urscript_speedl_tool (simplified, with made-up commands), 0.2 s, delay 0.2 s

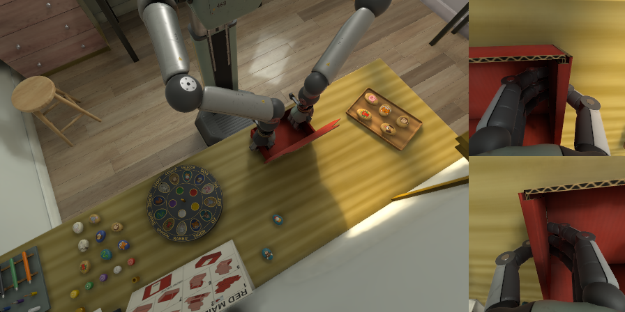R 81 954 384, -5 100 -3, 87 6 49, 5, tips 0 -14 143, 23 8 145, 0 9 145, -23 9 145. L 260 958 501, 6 100 4, 91 -7 41, 4, tips 0 20 145, 23 -5 145, 0 -2 145, -23 -1 145. Base. Camera 976, -3 94 34, 100 4 0

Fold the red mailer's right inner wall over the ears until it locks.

right: speedl(in_tool([0.000, 0.000, 0.000, 0.00, 0.00, 0.00]), a=5)
right: rq_move(235)
right: set_thumb([0.000, -0.015, 0.001])
right: set_index([0.000, 0.011, 0.001])
right: set_middle([0.000, 0.010, 0.000])
right: set_ring([0.000, 0.010, 0.000])
left: speedl(in_tool([0.000, 0.000, 0.000, 0.00, 0.00, 0.00]), a=5)
left: rq_move(237)
left: set_thumb([0.000, 0.011, -0.001])
left: set_index([0.000, -0.012, 0.001])
left: set_middle([0.000, -0.012, 0.001])
left: set_ring([0.000, -0.013, 0.001])
set_base([0.000, 0.000, 0.00])
